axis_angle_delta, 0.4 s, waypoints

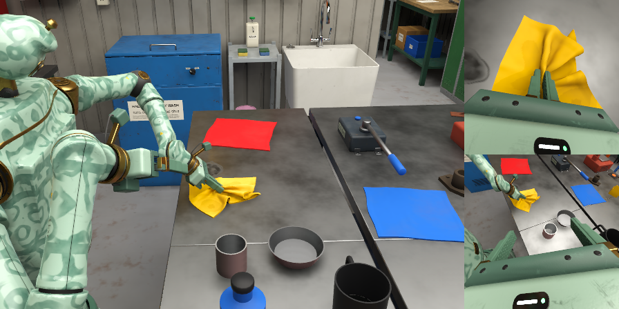R 384 -137 1212, 43 71 -56, 90 -31 30, 110. L 492 315 878, 68 10 -72, 14 -99 -1, 7. Camera 531 -854 1634, 1 88 -47, 100 -2 -2

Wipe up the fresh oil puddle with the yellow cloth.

right position: 0.0 0.0 0.0
left position: -1.7 -2.1 -0.4; rotation: 0.08 0.99 0.12 0.7; gripper: 0.7
